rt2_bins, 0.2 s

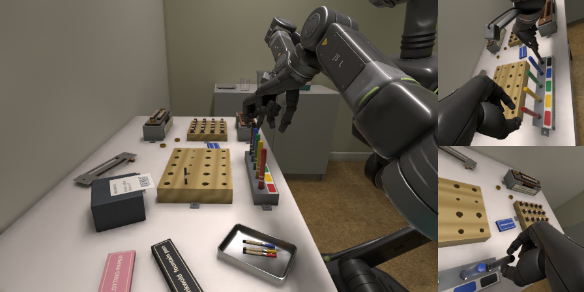R 412 -161 144, 0 1 -100, 76 -65 0, 9, tips 15 30 125, 15 63 126, 6 44 74, -10 40 65, -21 39 59. L 388 79 223, 0 0 -100, -58 81 0, 6, tips 15 -32 125, 15 -61 125, 7 -44 75, -9 -41 66, -21 -39 60. Base. Camera 522 641 402, 1 -92 -39, -100 -1 1

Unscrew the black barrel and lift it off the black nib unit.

0 128 128 128 127 128 52 234 128 129 128 128 128 128 128 128 128 128 128 128 128 128 128 128 128 128 128 128 128 240 128 128 128 128 128 128 128 128 128 128 128 128 128 128 128 128 128 128
